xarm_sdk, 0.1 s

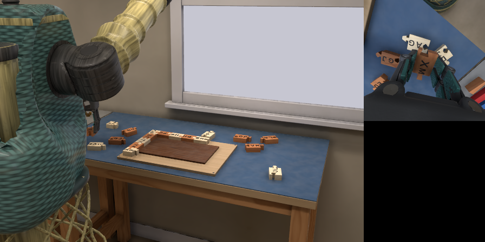R 594 134 88, 0 0 -100, -19 98 0, 43. Base. Camera -841 -752 678, 90 29 -33, 30 -95 -1
arm.set_servo_cartesian([594.3, 134.2, 88.1, 179.8, 0.0, -169.2])
arm.set_gripper_position(326)
base.move(0.0, 0.0, 0.0)

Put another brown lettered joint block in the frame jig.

arm.set_servo_cartesian([608.6, 78.2, 87.9, 179.8, 0.0, -161.7])
arm.set_gripper_position(252)
